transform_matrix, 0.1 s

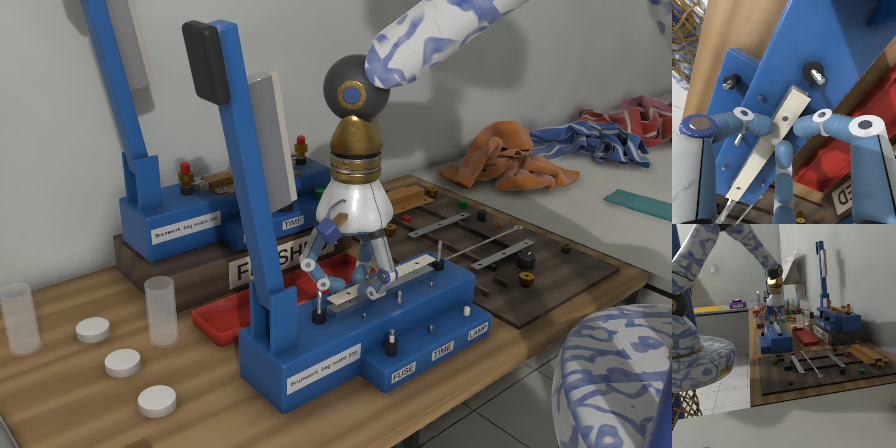R 230 413 88, -6 -2 -100, 81 58 -6, 21, tips 0 -20 132, 15 10 132, -15 9 132. Base. Camera -494 504 528, 90 -8 -43, -8 -100 3
matrix: -0.581 0.812 -0.057 0.230 0.814 0.581 -0.021 0.413 0.016 -0.059 -0.998 0.088; gripper: 0.021; thumb: 0.000 -0.020 0.132; index: 0.015 0.010 0.132; middle: -0.015 0.009 0.132
base: 0.000 0.000 0.000

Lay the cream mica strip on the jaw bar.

matrix: -0.576 0.812 -0.098 0.230 0.817 0.575 -0.035 0.412 0.028 -0.100 -0.995 0.083; gripper: 0.017; thumb: 0.000 -0.016 0.130; index: 0.015 0.007 0.132; middle: -0.015 0.007 0.131
